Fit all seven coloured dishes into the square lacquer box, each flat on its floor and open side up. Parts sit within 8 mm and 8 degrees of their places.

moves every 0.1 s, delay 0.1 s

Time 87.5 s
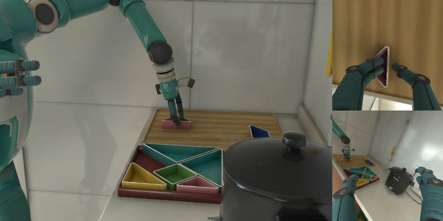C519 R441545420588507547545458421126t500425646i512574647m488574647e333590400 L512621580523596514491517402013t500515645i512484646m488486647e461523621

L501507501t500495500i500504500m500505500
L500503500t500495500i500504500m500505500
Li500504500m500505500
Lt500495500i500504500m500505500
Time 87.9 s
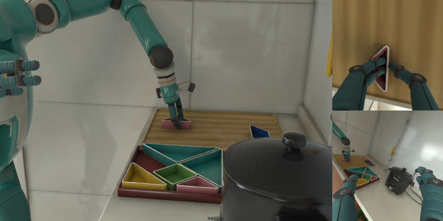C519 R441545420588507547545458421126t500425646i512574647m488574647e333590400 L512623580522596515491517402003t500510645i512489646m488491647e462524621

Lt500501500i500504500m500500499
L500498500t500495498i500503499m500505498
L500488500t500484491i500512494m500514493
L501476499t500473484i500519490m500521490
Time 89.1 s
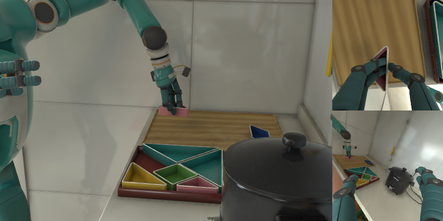C519 R441545420588507547545458421126t500425646i512574647m488574647e333590400 L508607564526596505458516410000t500508644i512491646m488493646e461518620

L493501467499520500500e511513495
L493501468500519500500
L493501468500519500500
L492503468499519500500
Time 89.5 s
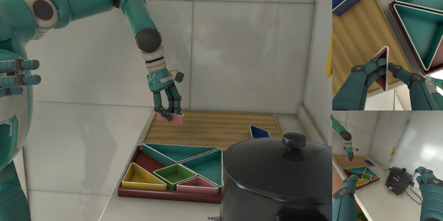C519 R441545420588507547545458421126t500425646i512574647m488574647e333590400 L505608549526596497434515426000t500508644i512491646m488493646e466525617

L493501468499520500500
L493501469500520500500
L493501468500519500500
L493501468499519500500
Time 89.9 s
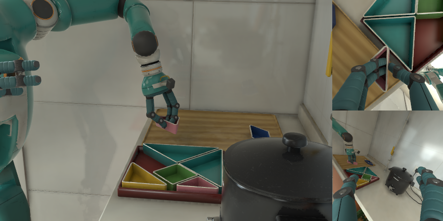C519 R441545420588507547545458421126t500425646i512574647m488574647e333590400 L501608536524596489416515448000t500508644i512491646m488493646e471532613

L493501468499519500500
L493501469500519500500
L493501468500519500500
L493501468499519500500
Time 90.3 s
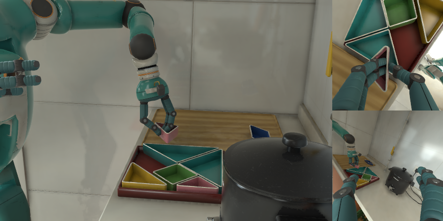C519 R441545420588507547545458421126t500425646i512574647m488574647e333590400 L498609522520596482405514474000t500508644i512491646m488493646e476540606

L493501468499520500500
L494502468499519499500
L494506470500518499500
L495509473500516500500
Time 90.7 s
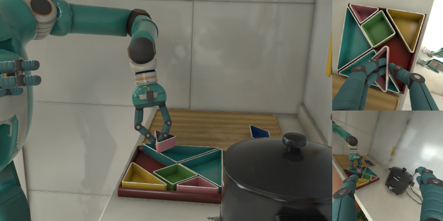C519 R441545420588507547545458421126t500425646i512574647m488574647e333590400 L494610508514596476401515502000t500508644i512491646m488493646e481546597

L496509480499512500500
L497508489499507500500
L499504496500503500500
L500502499
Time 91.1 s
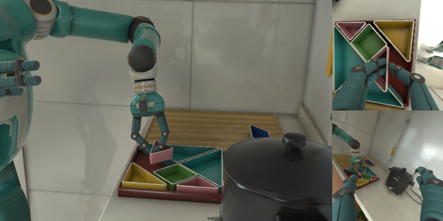C519 R441545420588507547545458421126t500425646i512574647m488574647e333590400 L493613502511596474402514514000t500508644i512491646m488493646e482550592

hold
hold
hold
L501504501501501500500
L502509502
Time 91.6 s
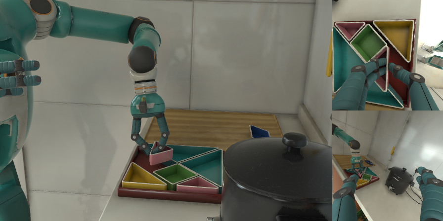C519 R441545420588506547545458421126t500425646i512574647m488574647e333590400 L493614502510596475402514515000t500508644i512491646m488493646e482550592

L501513502
L500513501
L501512500i500522488m500523488
L502511499
